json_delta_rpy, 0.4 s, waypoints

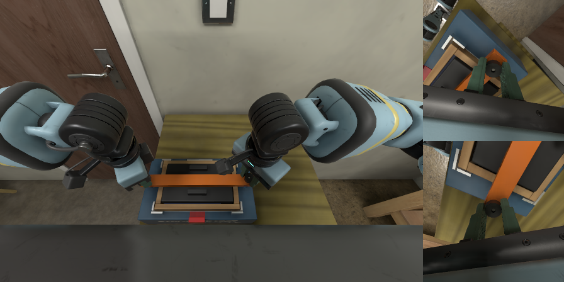R 341 -98 127, 0 0 -100, 79 61 0, 24. L 339 173 128, 0 0 -100, 86 51 0, 23. Base. Head 0 54. Camera 180 0 515, 58 0 -81, 0 -100 0

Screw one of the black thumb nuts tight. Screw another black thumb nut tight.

{"right": {"position": {"x": 0.1, "y": 0.0, "z": 0.0}, "grip": 0.35}, "left": {"position": {"x": 1.7, "y": -1.1, "z": 0.0}, "rotation": {"roll": -0.5, "pitch": -0.5, "yaw": 0.5}, "grip": 0.35}, "base": {"forward": -0.1, "left": 0.0, "turn_left": 0.0}}
